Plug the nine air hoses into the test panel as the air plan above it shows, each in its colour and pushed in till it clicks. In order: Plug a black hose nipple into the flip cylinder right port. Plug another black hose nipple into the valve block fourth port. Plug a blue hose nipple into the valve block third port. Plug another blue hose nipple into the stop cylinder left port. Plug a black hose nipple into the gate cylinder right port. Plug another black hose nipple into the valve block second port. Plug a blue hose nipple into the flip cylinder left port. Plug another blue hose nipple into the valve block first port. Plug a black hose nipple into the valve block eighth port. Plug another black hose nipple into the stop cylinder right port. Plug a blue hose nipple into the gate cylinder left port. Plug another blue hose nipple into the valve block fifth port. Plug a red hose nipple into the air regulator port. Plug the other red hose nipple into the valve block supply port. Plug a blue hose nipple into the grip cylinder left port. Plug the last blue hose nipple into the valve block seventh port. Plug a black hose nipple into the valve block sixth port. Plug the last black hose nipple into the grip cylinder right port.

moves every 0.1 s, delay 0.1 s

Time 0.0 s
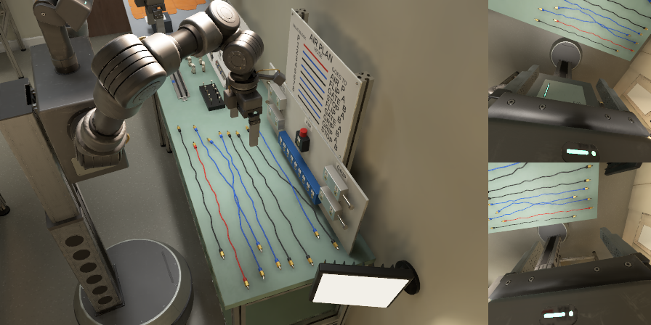C545 R498673449500600500541500409110e448604408 L435649530500600500541500409110e373589567

hold
R500498500 L500498500
R500492500e500492500 L500492500e500492500
R500483500e500483500 L500484500e500483501
R499475500e500476500 L499476500e500476500
R499471501e498474503 L499471500e498475496
R499471501e498474503 L499471500e497476495
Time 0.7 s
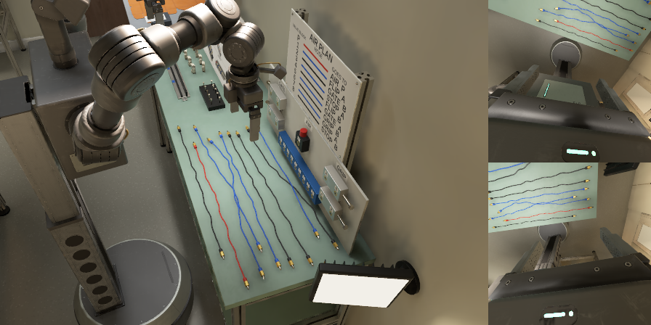C545 R499668449500600500541500409110e448599409 L435644530500600500541500409110e373584566

R500474500e499476502 L500474500e498476498
R500477499e500477500 L500476500e500477500
R501478500e501477499 L500478500e501477501
R500478500e500477500 L500477500e500477501
R500478500e501477499 L500478501e500477501
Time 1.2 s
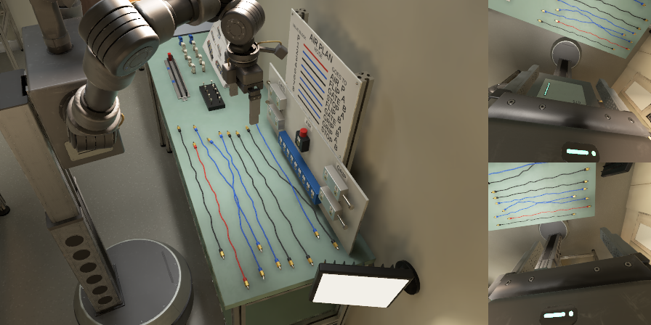C545 R498655449500600500541500409110e448587409 L435631530500600500541500409110e372573565

R499478500e501478499 L500478501e501477502
R499483500e503480496 L499484500e504478506
R500490500e502487497 L500490500e503486505
hold
hold
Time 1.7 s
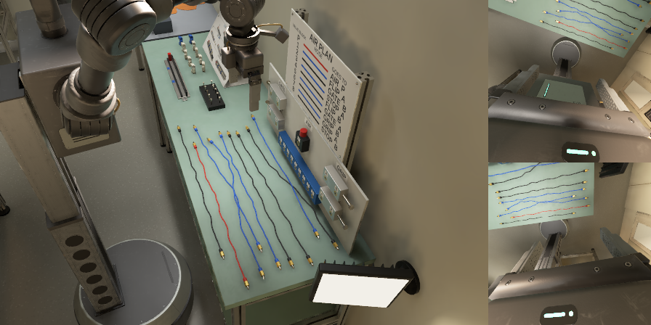C545 R498646449500600500541500409110e448577408 L435622530500600500541500409110e373562567

hold
hold
hold
L499500500
L500501500
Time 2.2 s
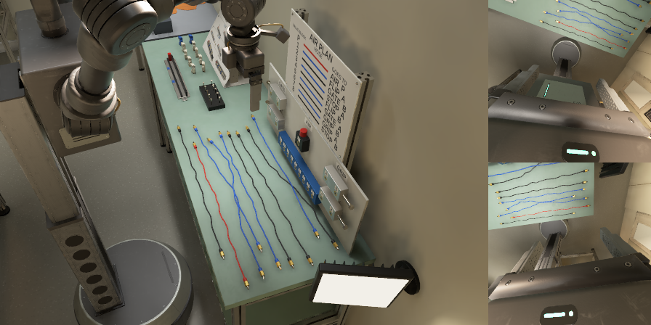C545 R499646449500600500541500409110e448577408 L435622530500600500541500409110e373562567

L503502499499499500500
L505504498498498500500
L508506497497497499500
R500500501 L509508497497496499500
L511510496496495499500
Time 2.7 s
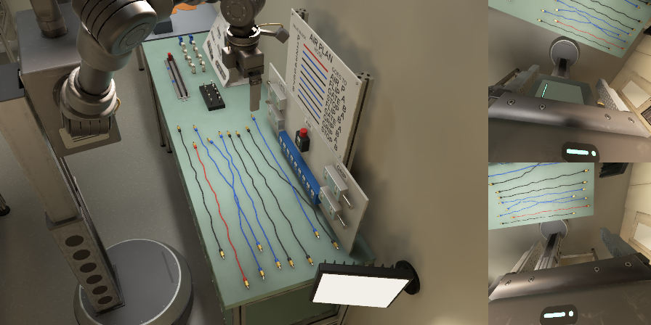C545 R499646449500600500541500409110e448577408 L437624529500600498543498410110e376563569

L513512494494495500500
L516514492492494499500
L517515489491492499500e523511521
L518515487490490499500
L519515486488488500500
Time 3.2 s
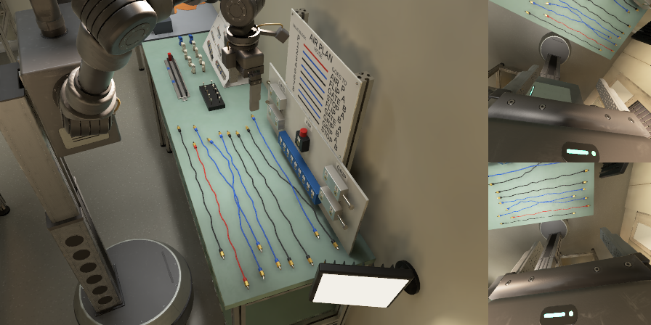C545 R498646449500600500541500409110e448577408 L443630526502599488551489415110e386567577

L519515483485487501500
L520515482483485502500
L521513480482484503500
L521511479480482504500
L522507478477479506500
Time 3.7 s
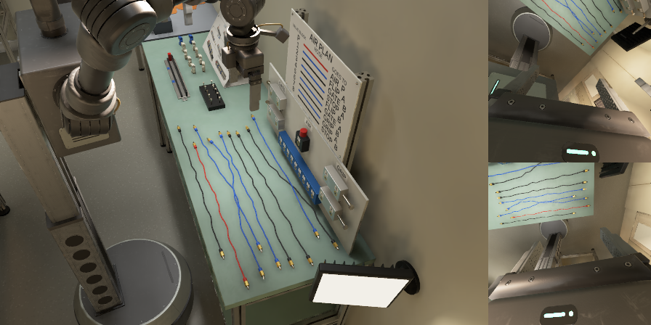C545 R498646449500600500541500409110e448577408 L453637518506594466569471434110e400578590

L522504479474477508500
L523500480472475511500
L524497484470474514500
L527493488468472517500e526556534
L530490493466471520500e524563534
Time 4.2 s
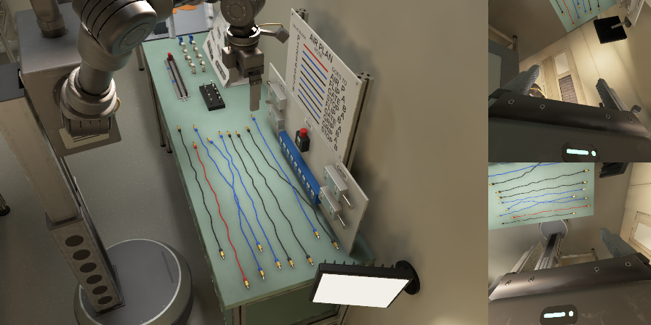C545 R498646449500600500541500409110e448577408 L464639508513573433592465480110e415597606

L531487497464471522500e520565531
L530486501462473525500e516568527
L528483503460475526500e512569524
L524482503457477527500e512573516
L519478502453480528500e510573510
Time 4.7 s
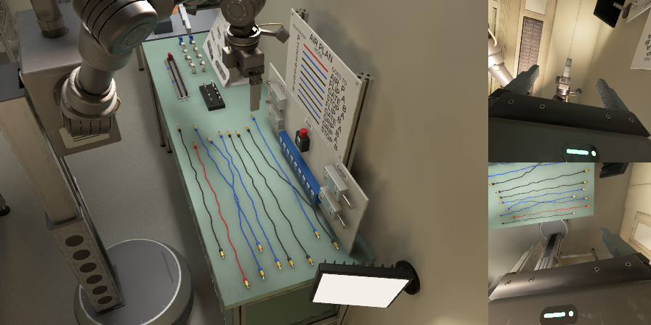C545 R499646449500600500541500409110e448577408 L478633507530533411594507534110e423628620

L512475502450485528500e509575503
L506470506446488529500
L502469515443491530500
L501473529440493532500e501578484
L503482544439495534500e495576483
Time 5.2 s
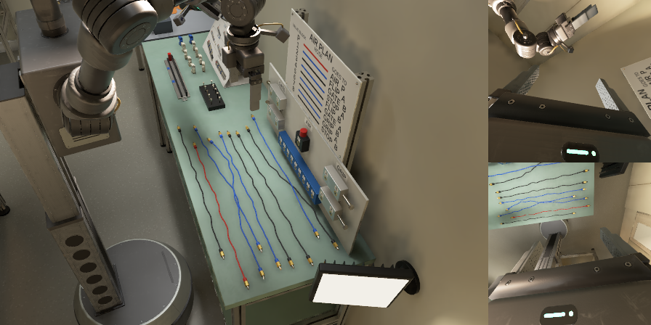C545 R499646449500600500541500409110e448577408 L485620510552476418563575519110e427663621

L505495557439496535500e490573480
L508512566439497536500e485572478
L511531572441496536500e479570477
L513550574445494535500e473566478
L514568573451492534500e467561480
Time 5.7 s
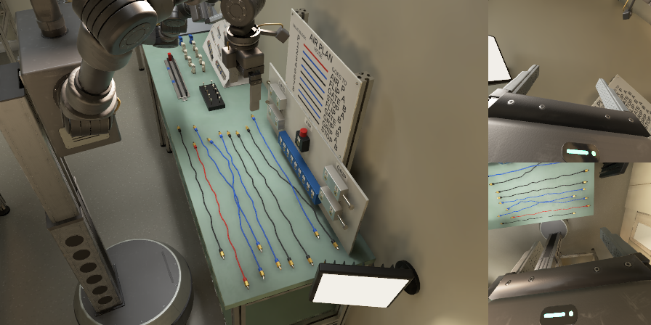C545 R499646449500600500541500409110e448577408 L488621538581453464515575436110e422697613

L511582570458489533500
L507592566465487532500
L500599563471485532500e454545489
L493601559477485531500e452539491
L485600554482485529500e452534492
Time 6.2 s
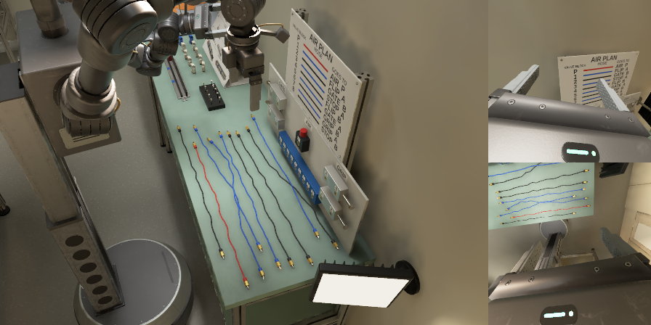C545 R499646449500600500541500409110e448577408 L491661571600492503504521402110e402722607

L478597549485485528500e452528494
L472592544488486527500e454522496
L467585539489486525500e456518497
L464577534491487523500e458514499
L462568530492488521500e461510501
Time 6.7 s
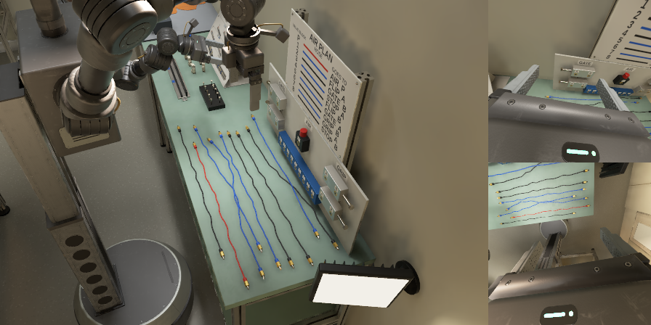C545 R498646449500600500541500409110e448577408 L480707593589539522524501403110e379736604

L461560526493489519500e464506502
L462552521493490517500
L464544517494491515500
L468536514495492513500
L473529510497494511500
